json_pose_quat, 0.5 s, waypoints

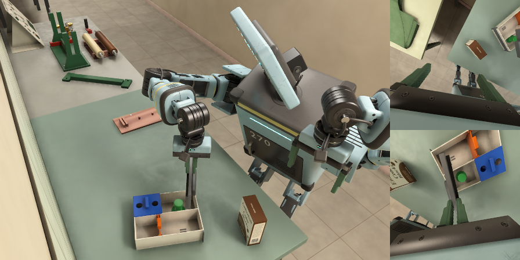R 465 -87 1112, 0 0 -100, 67 -74 0, 9. L 362 236 1263, 0 0 -100, 0 -100 0, 110. Base. Camera 972 374 1843, -57 -51 -64, -69 72 4
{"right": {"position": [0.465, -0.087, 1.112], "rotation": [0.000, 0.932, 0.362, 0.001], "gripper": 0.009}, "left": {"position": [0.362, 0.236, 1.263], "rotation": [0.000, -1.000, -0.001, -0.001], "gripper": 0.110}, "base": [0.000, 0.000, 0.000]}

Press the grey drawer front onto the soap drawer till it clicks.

{"right": {"position": [0.482, -0.020, 1.077], "rotation": [0.002, 0.889, 0.458, 0.002], "gripper": 0.000}}
